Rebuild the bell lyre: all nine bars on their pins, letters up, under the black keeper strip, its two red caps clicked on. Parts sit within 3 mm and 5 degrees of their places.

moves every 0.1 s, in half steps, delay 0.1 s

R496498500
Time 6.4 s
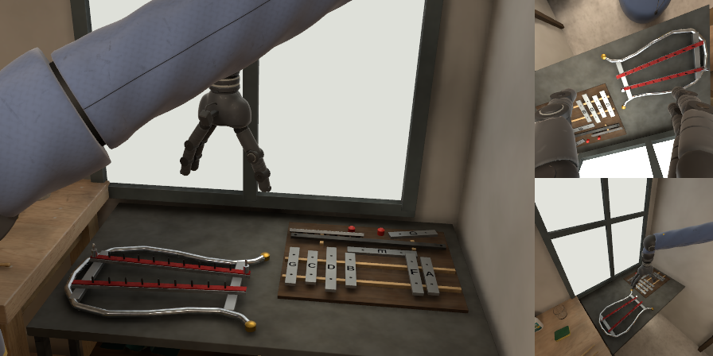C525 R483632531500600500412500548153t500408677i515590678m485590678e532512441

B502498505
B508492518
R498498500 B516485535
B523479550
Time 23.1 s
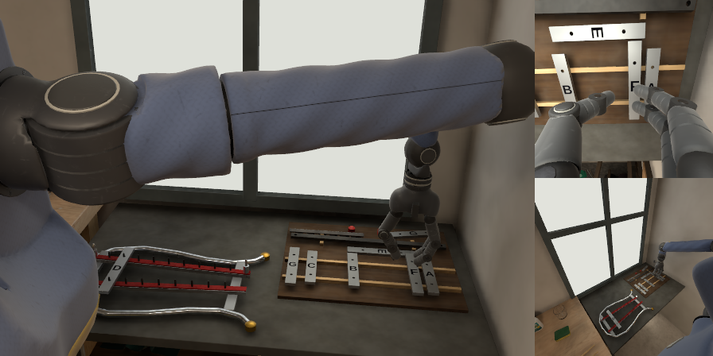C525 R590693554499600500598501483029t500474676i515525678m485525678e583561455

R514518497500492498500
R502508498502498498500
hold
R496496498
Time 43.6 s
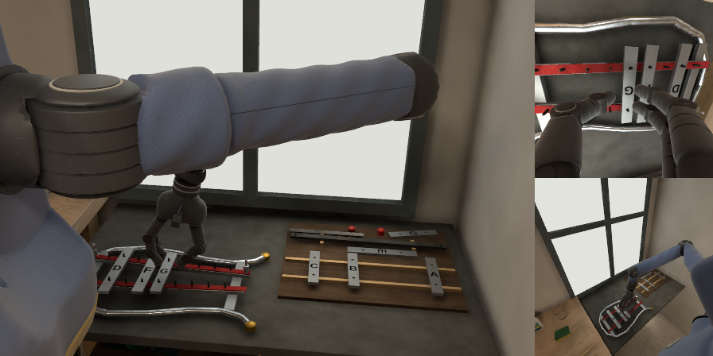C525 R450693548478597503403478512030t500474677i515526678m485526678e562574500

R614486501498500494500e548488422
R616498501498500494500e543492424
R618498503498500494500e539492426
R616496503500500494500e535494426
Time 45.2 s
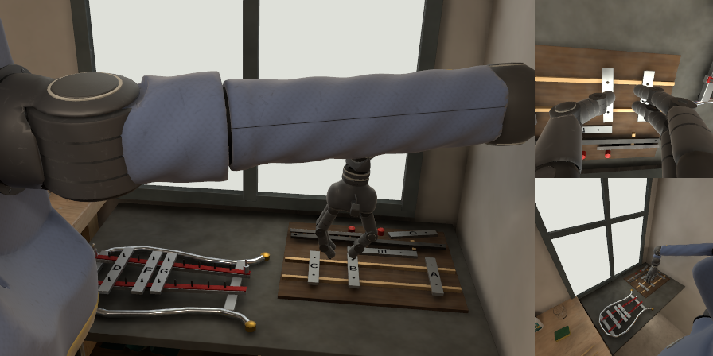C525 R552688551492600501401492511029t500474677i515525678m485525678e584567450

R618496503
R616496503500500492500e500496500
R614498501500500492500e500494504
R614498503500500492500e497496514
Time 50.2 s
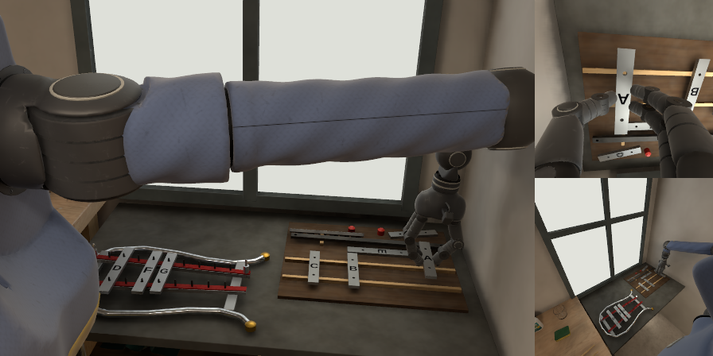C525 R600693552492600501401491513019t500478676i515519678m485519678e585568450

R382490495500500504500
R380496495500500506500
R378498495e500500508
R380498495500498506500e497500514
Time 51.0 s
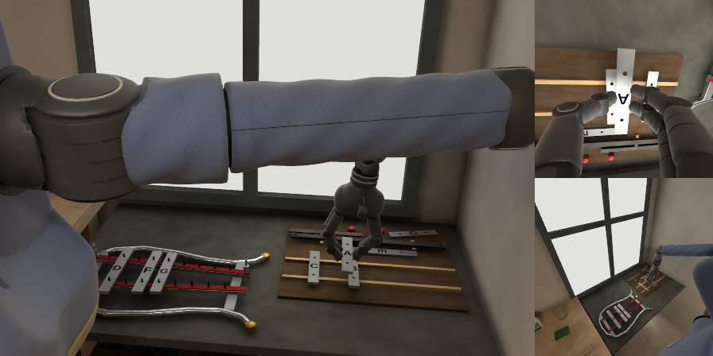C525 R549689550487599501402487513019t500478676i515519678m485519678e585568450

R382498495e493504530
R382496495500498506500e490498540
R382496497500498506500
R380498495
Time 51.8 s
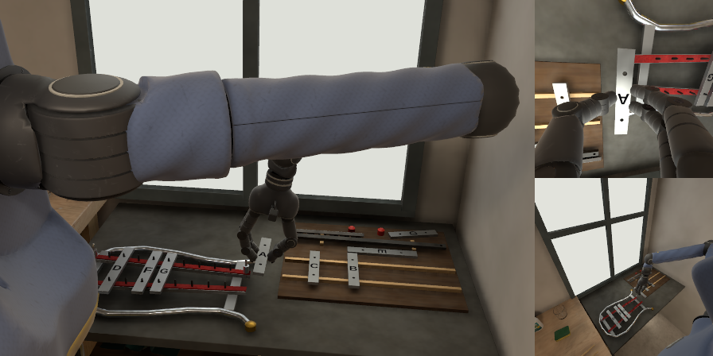C525 R499690548482598502402482512019t500478676i515519678m485519678e579570468

R382498493500500506500e473510563
R384498495e469512565
R384498495502498504500e463512568
R394506493502498504500e465516563
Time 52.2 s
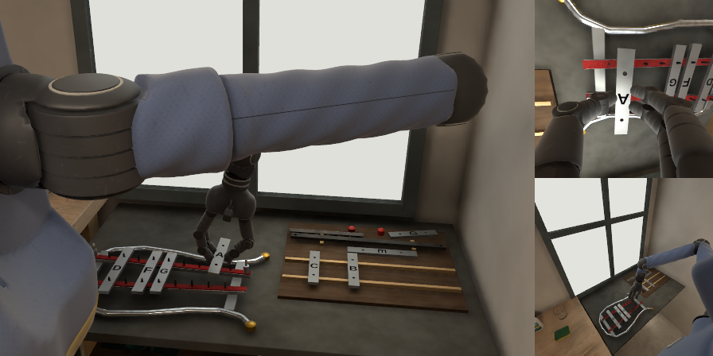C525 R475690547479598502403479512019t500478676i515519678m485519678e572571483

R412514496e468514555
R440528495500500504500
R468524499
R488518497
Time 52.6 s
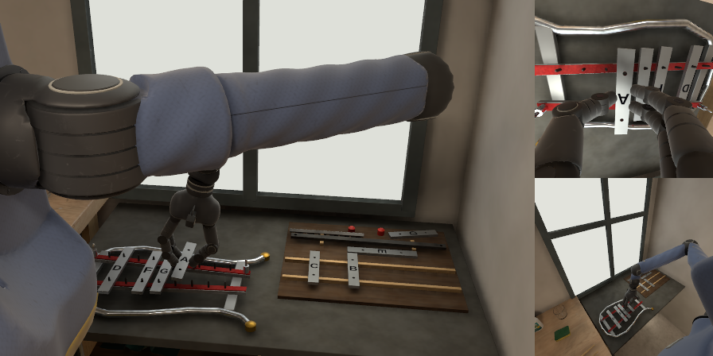C525 R456693547478597502403478511019t500478676i515519678m485519678e565575496

hold
R498500498
hold
hold
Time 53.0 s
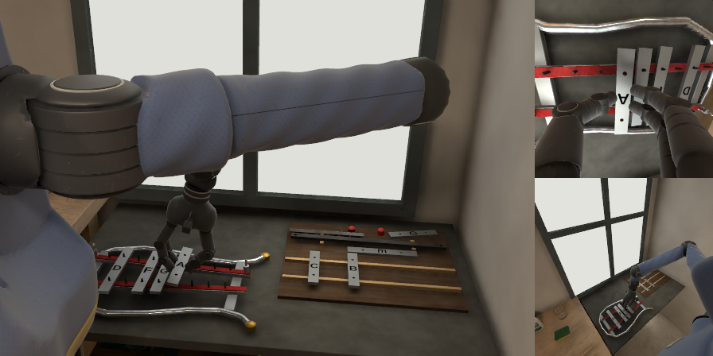C525 R455696547477597503403477511019t500478676i515519678m485519678e564577497

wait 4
R498498498
hold
hold
hold
R498498498
R496502498502500498500
R496504496
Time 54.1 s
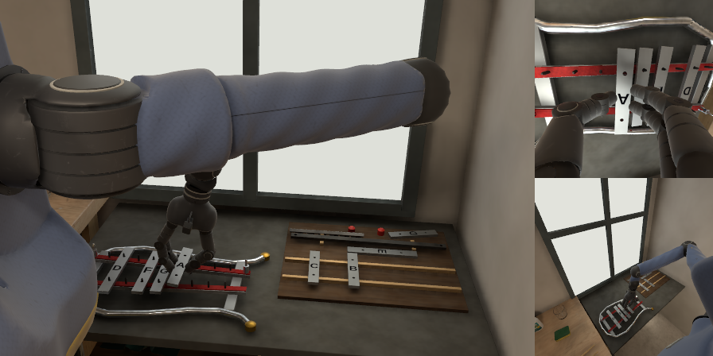C525 R455697547477597503403477511019t500478676i515519678m485519678e564577497

R496506496
R498506498
R498506500
R498506498
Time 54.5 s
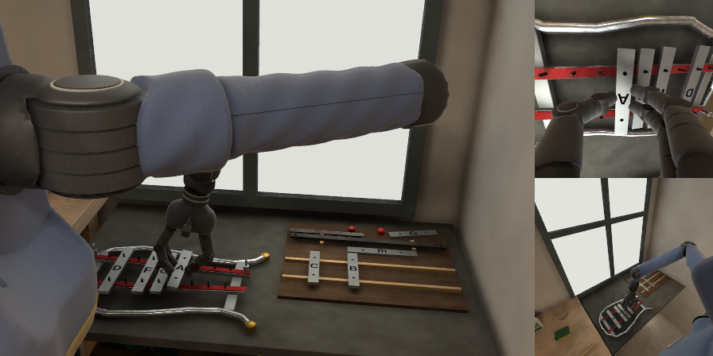C525 R455698546477597503403477511019t500478676i515519678m485519678e564578497

R498508498
R498506498
hold
hold
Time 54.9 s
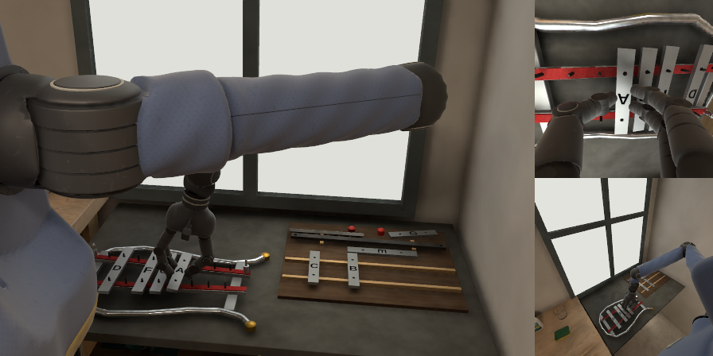C525 R454700546477597503403477511019t500478676i515519678m485519678e564579497

hold
Rt500511496i500491497m500491497
Rt500499500i500499500m500499500
Rt500498500i500501500m500501500
Rt500497500i500503500m500503500
Rt500498500i500503500m500503500
Rt500498500
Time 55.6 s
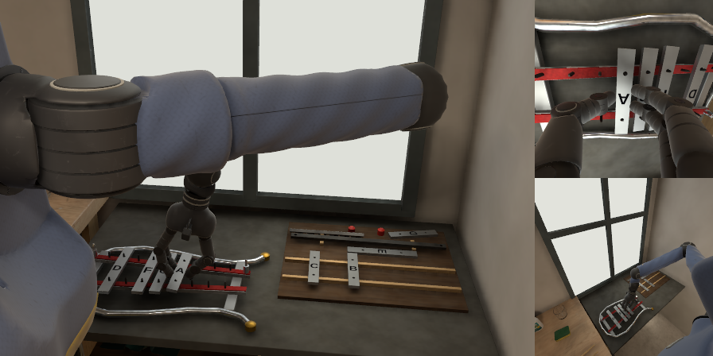C525 R455700546477597503403477511023t500475676i515521678m485521678e564579497

Rt500500499i500502500m500502500
Rt500501500i500502500m500502500
R498500498t500501500
R500500498
R502488498i500502501
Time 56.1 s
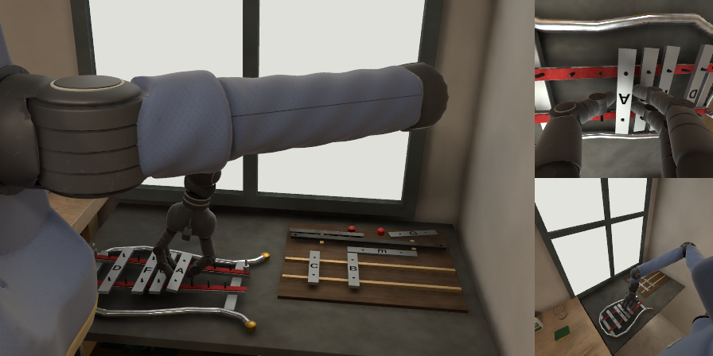C525 R455700546477597503403477511026t500475676i515523677m485523677e564579497

R502470498500500498500
R520450501
R548438504500500496500t500499500m500501500e524458465
R580446508498500494500e532458449
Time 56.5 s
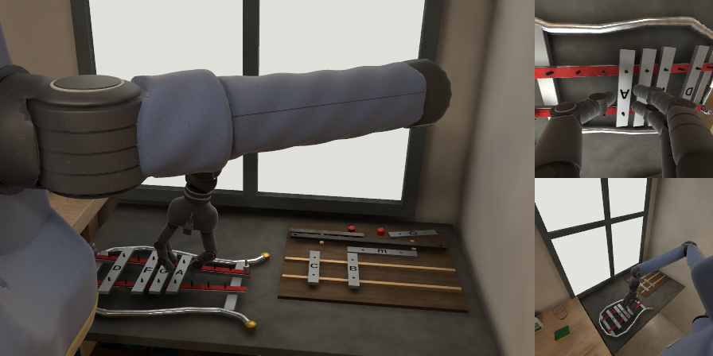C525 R457695546478597503403478511027t500475676i515525678m485524678e565576495

R602466509498500492500e535472437
R612484511498500492500e535484435
R616496511498500492500e531492437
R614498513498500492500e524492445
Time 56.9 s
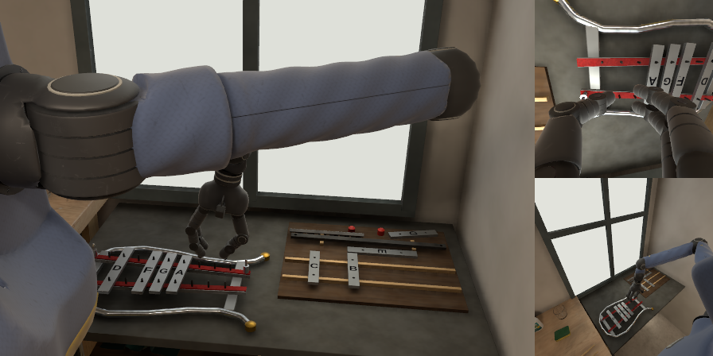C525 R477688548482598503402482511029t500474676i515525678m485525678e573569483

R616498513498500490500t500499500
R616496511498500490500
R616496509498500490500
R614496511500500490500e516494459
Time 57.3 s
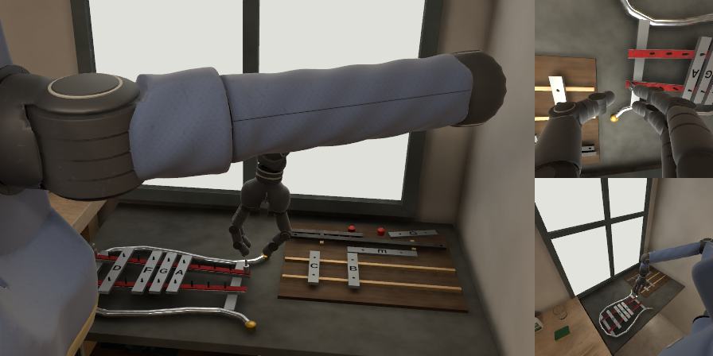C525 R502688551487599501401487511029t500473676i515525678m485525678e578568471

R616498511500500490500e514494463
R616496511500500490500e509496468
R616496511498500490500e509498474
R614498513498500490500e507496482
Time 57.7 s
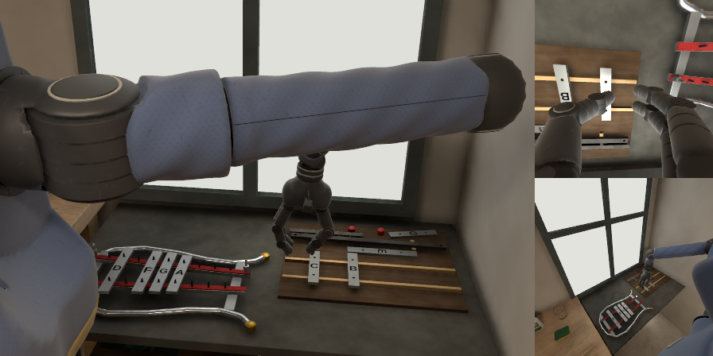C525 R527688554493600501401493511030t500473676i515525678m485525678e581567463

R610502511498500492500
R598514510500500492500
R578530507500500492500
R550536504
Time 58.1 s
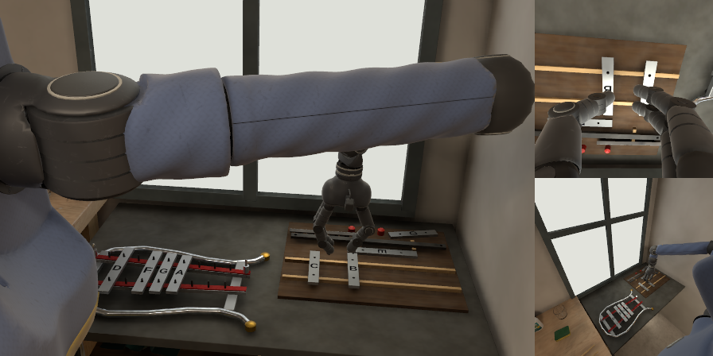C525 R551689556497600500401497511030t500473676i515525678m485525678e582567459

R520534503
R502524500
hold
R496500498
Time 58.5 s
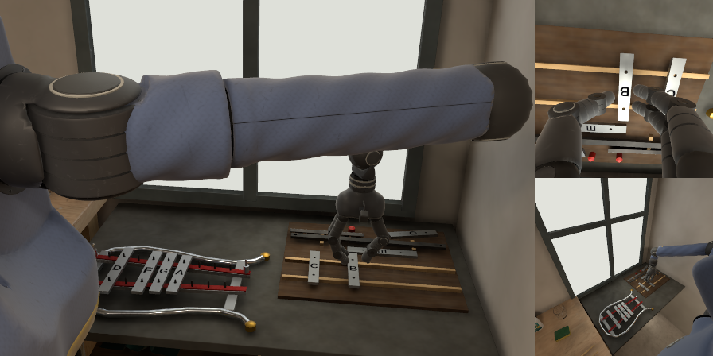C525 R558697557499600500401499511030t500473676i515525678m485525678e582569460

hold
hold
hold
R498510500500500506500t500498500i500503500m500502500
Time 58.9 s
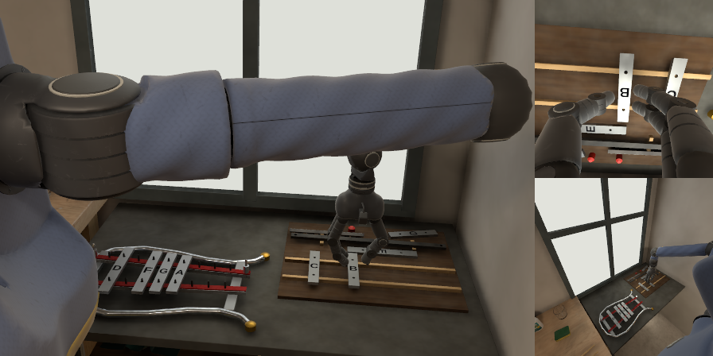C525 R558697557500600500401500511030t500473676i515525678m485525678e582570460

R498522500499500512500
R500526498499500512500i500502500
R498520500502500508500
R498516498e500506506
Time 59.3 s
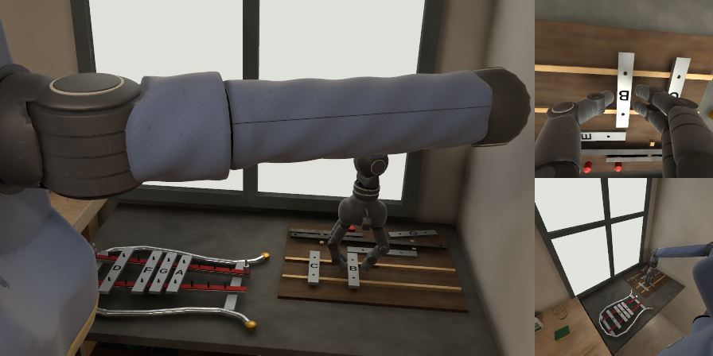C525 R558702557493600499401493511034t500471676i515527678m485527678e582572460

R496514498e498500510
Re498502508
R498500498
hold
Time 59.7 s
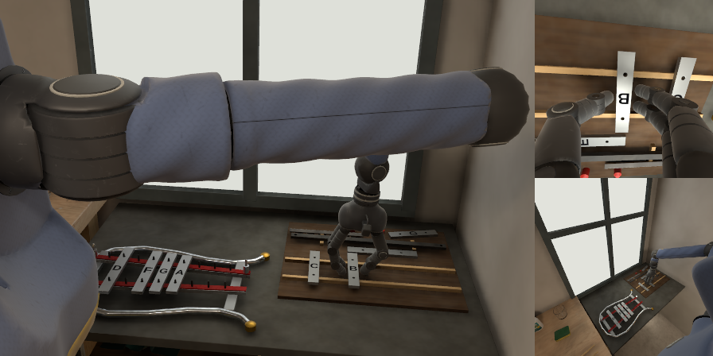C525 R558705558492600500401492511034t500471676i515527678m485527678e582572461

hold
Rt500503500i500496500m500496500
Rt500510500i500495500m500490500
Ri500495500
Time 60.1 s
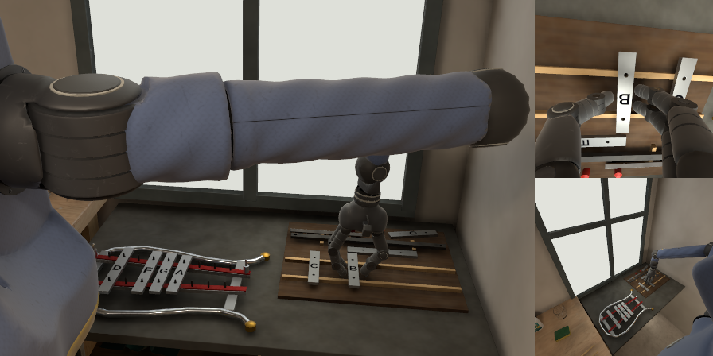C525 R558705557492600500401492511031t500473676i515526678m485526678e582572460

Rt500504500i500495500m500495500
Rt500498500i500499500m500501500
Rt500508497i500494498m500493497
Rt500518493i500488495m500487495
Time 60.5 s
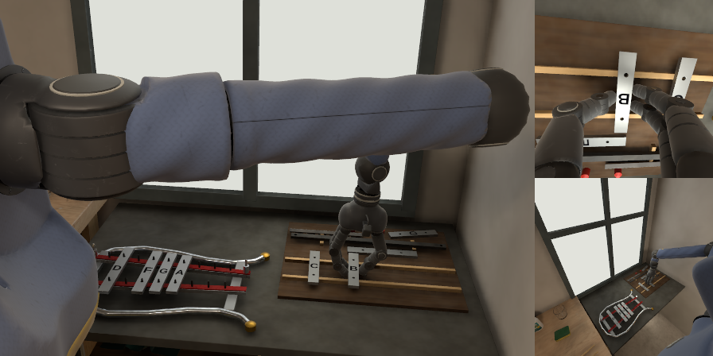C525 R558705557492600500401492511024t500476677i515522678m485522679e582572460

Rt500525490i500483494m500481493
R496492498t500523490
R496474498
R490452498i500483494
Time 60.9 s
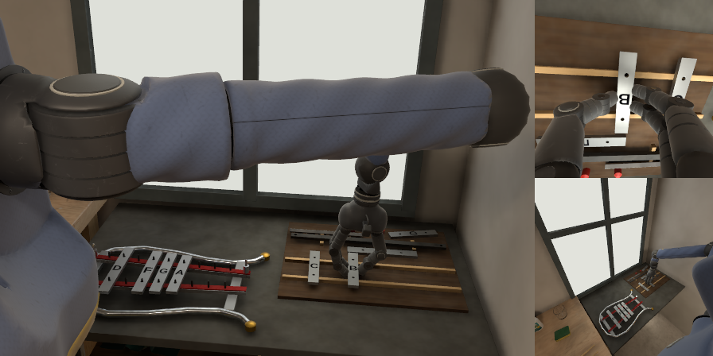C525 R558705557492600500401492511019t500479676i515521678m485521678e582572460

R466432494500500502500t500521491
R438424491500500504500
R409442486500500504500
R389468485500500506500e498494510
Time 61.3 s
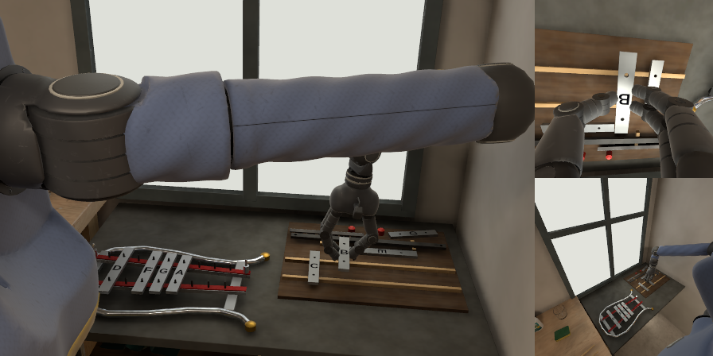C525 R549691556490600501401490511019t500479676i515521678m485520678e583569457

R379490485500500508500e495498520
R377496484500500508500e495504524
R375496484500500506500e493506532
R375498482500500506500e488510536
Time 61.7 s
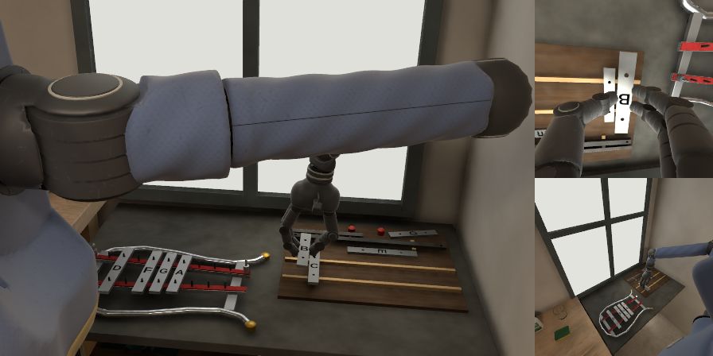C525 R527689554487599501401487511019t500479676i515521678m485520678e582568460

R375498482502500508500e490506534
R377498482502500508500
R377496482502500508500
R375498482502500508500
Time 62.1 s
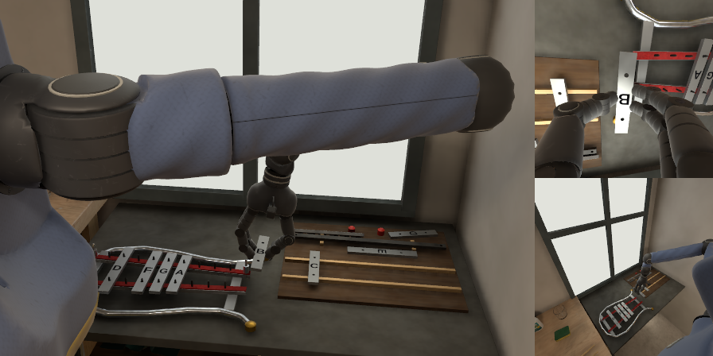C525 R498689550483598502402482511019t500479676i515521678m485520678e579569469

R379500483500500508500e478512553
R383502485500500508500e473512559
R396512487502500506500e474516553
R420524488502500506500e480522537
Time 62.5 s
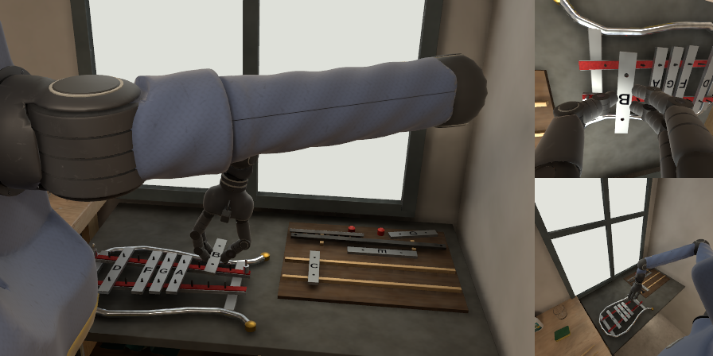C525 R473690547478598502403478511019t500479676i515521678m485520678e573571481

R452530492
R478530495
R494516498
hold
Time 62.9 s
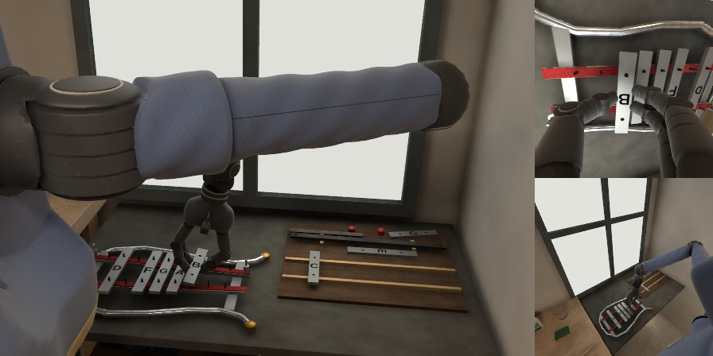C525 R464697545476597503404476511019t500479676i515521678m485520678e570576488

hold
hold
R498498498
hold
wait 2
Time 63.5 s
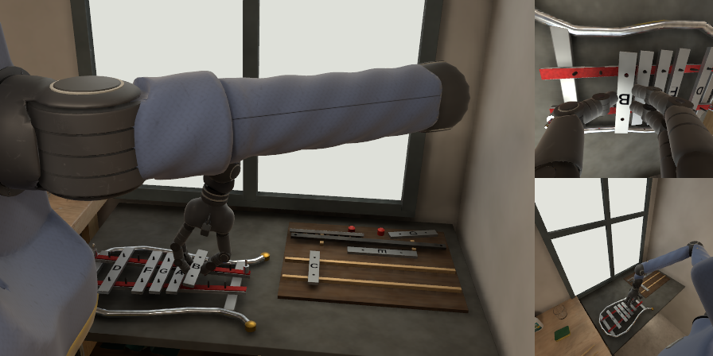C525 R464697545476597503404476511019t500479676i515521678m485520678e570576488

R498498498500500498500
R496500498500498496500
R496502498500496496500
R496504498500496496500
R498506498
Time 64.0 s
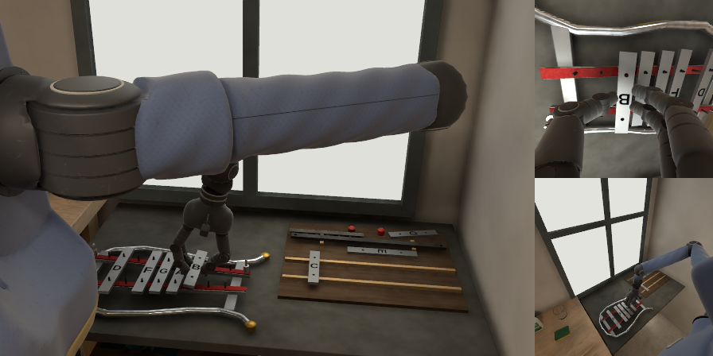C525 R464697545478597502403477509019t500479676i515521678m485520678e569576489

R498506498500500498500
R498506498
R498508498
R498506498
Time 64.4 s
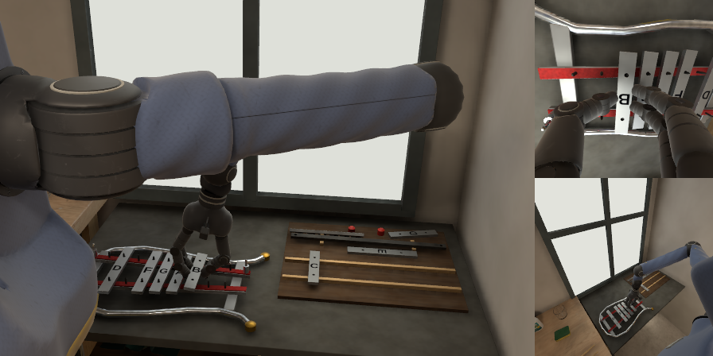C525 R464699545479598502403479509019t500479676i515521678m485520678e568577491

hold
R498498498
hold
hold
hold
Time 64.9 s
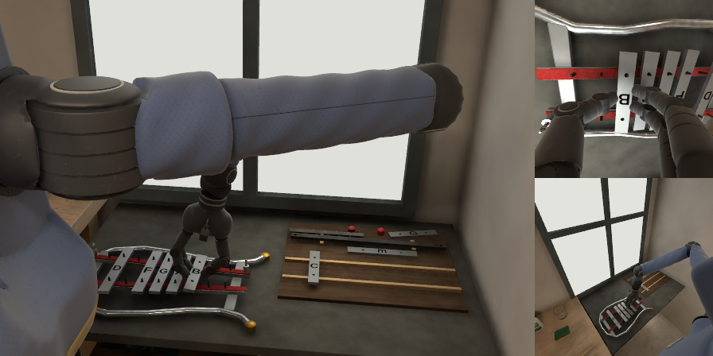C525 R464700545479598502403479509019t500479676i515521678m485520678e568578491

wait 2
Rt500514494i500489496m500488496
Rt500503499i500497499m500497499
Rt500499500i500501500m500501500
Rt500498500i500502500m500502500
Rt500497500i500503500m500503500
Ri500503500m500503500
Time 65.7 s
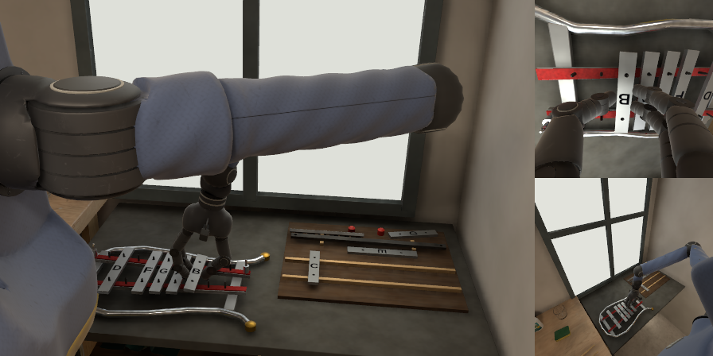C525 R464700545479598502403479509023t500477676i515523678m485522678e568578490

hold
Ri500503501m500503501
hold
R500500498i500503501m500503501
R502494498
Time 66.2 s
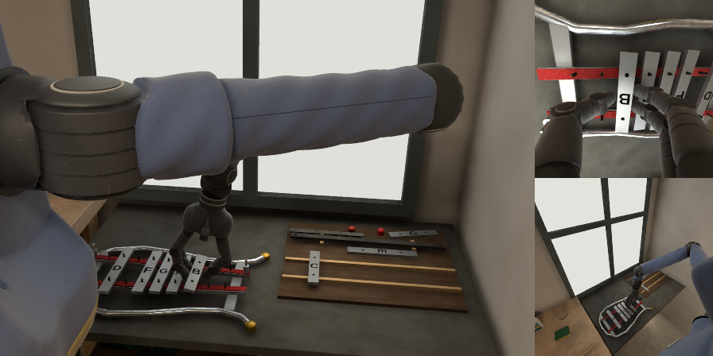C525 R465700545479598502403479509027t500475676i515524677m485523678e568578490

R502478500
R510460502
R534446506500500496500i500499500m500499500
R562448511498500494500t500499500
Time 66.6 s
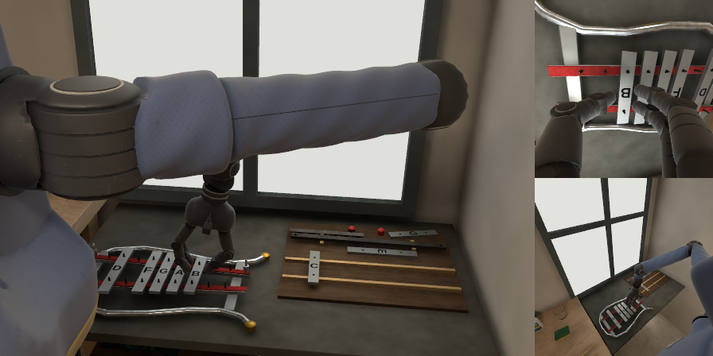C525 R467695546479598502403479509029t500475676i515526678m485526678e569576489

R583462518498500492500e522472459
R599482520498502490500e522478459
R603492523498502490500t500499500e520484461
R605496523498502490500
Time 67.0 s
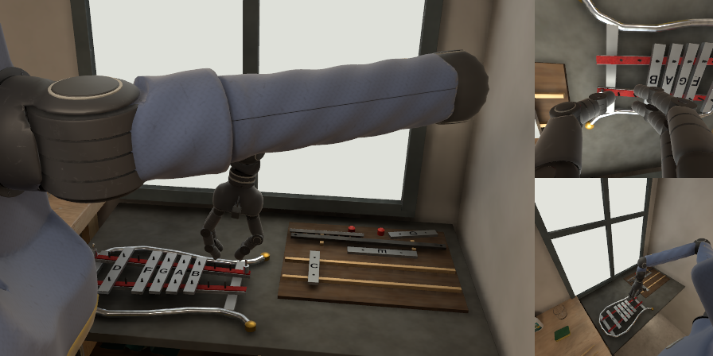C525 R486689549485599502402484510029t500474676i515526678m485525678e574570480

R605498521499500488500
R605496521499500488500
R603496523501502488500e511492474
R603498523501502488500e509494478
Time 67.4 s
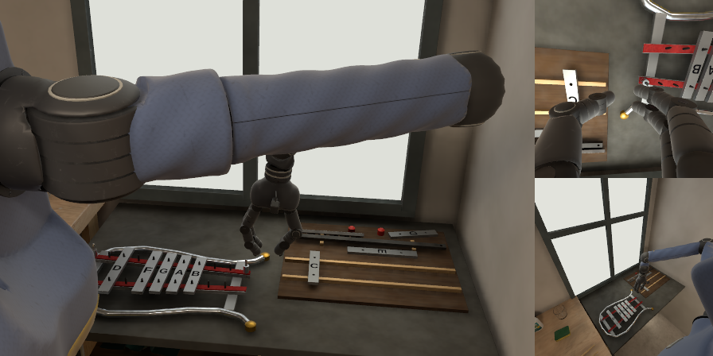C525 R506689554490600500401490510029t500474676i515526678m485525678e577568473

R599500522501500488500e507496484
R593510518498500490500e504504490
R573522515498502492500e500508500
R548534510500502492500e500510506
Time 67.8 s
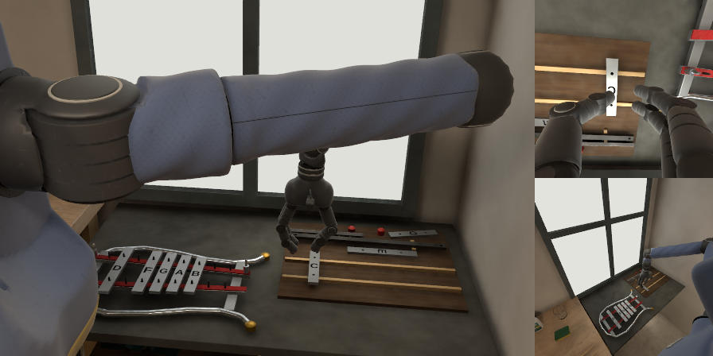C525 R527690559497600500401497511029t500474676i515526678m485525678e579567469

R522534505
R506524500
R500514498
hold
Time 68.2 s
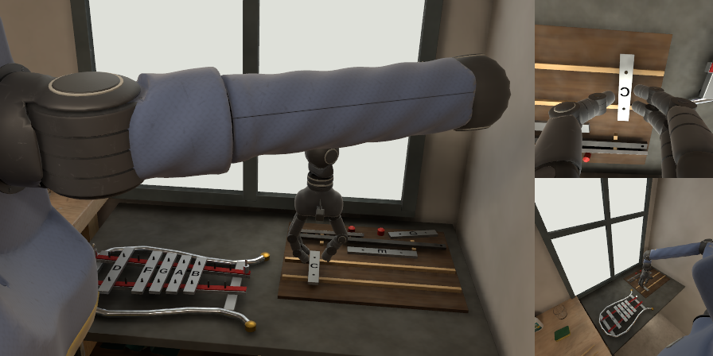C525 R535697560500600500401500511029t500474676i515526678m485525678e578569471

hold
R496496498
hold
hold
R498508500500498508500t500498500i500501500m500502500
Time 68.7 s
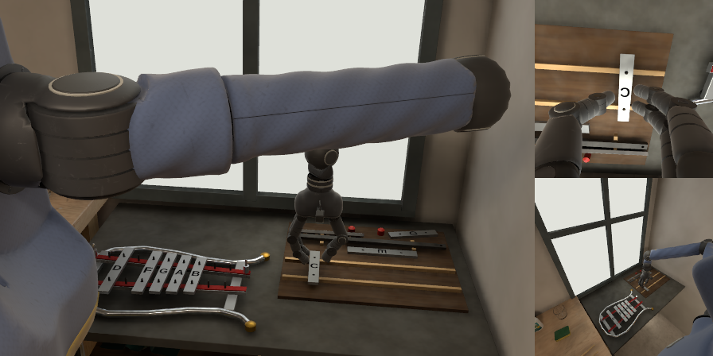C525 R535697560500600500401500511029t500474676i515526678m485525678e578569470

R496522500499498514500i500502500
R498526498499500514500m500502500
R498522500502500508500
R496516498502500504500
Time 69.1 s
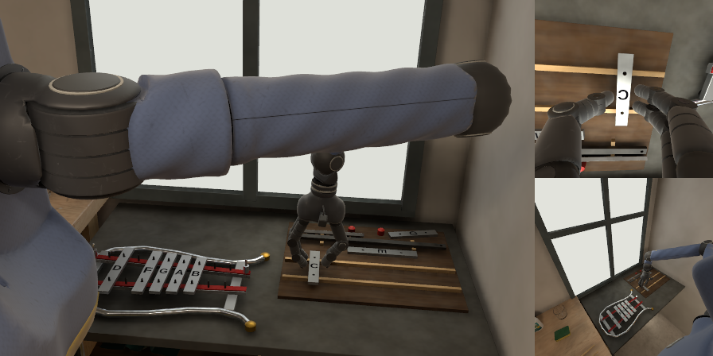C525 R534702560493600499401493511033t500472676i515527678m485527678e579572469

R496512498
R498508498
hold
hold
